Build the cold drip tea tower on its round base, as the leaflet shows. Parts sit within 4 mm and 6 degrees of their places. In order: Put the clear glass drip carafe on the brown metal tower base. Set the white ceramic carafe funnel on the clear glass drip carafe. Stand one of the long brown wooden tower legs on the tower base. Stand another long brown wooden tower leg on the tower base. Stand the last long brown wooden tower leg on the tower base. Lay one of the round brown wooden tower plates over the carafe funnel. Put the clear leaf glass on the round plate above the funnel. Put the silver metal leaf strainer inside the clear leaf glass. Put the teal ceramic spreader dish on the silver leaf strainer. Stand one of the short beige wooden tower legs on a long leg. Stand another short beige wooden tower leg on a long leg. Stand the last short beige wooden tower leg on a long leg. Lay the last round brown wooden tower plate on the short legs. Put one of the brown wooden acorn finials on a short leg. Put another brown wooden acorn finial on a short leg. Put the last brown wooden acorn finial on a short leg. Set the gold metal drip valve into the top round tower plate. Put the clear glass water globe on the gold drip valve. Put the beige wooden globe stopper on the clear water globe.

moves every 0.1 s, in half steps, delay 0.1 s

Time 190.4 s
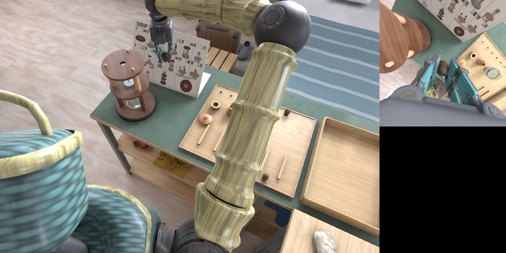C557 R466676454500600500600500497023e542586368

R402450496500488500500
R400454497500488500500
R399460496500488500500
R396466496502488501500
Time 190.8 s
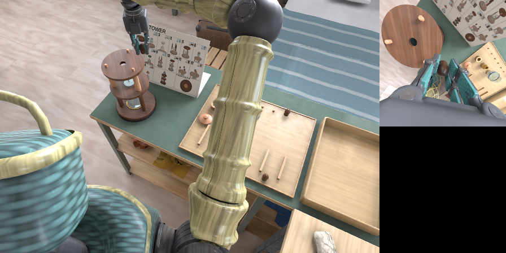C557 R444665453501600500600499507023e526583372

R395476495502486501500
R395488495499486502500e417504514
R397502495499488502500
R405514495502490501500
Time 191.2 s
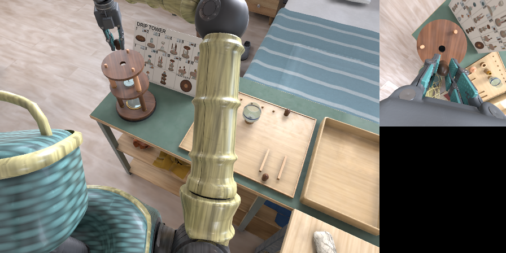C557 R420660452500600499599500517023e508585375

R430536496502492501500
R459550499
R482554500500498500500
R496550499
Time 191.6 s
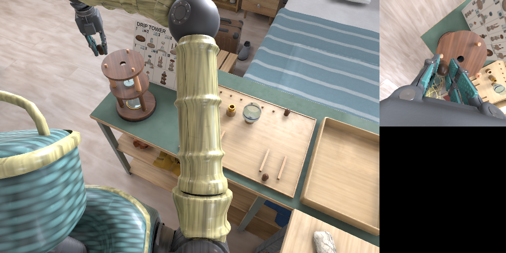C557 R407667451500600499598500522023e500589378

R498538499
R500528500
R503518500
R503508500
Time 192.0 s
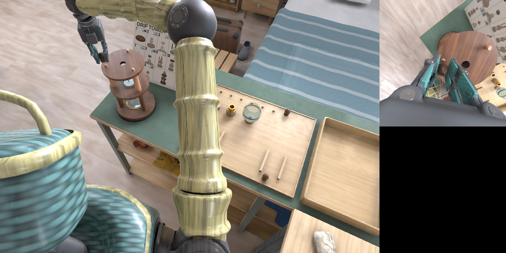C557 R406677451500600499597500522023e499593380

R501502498
hold
hold
hold
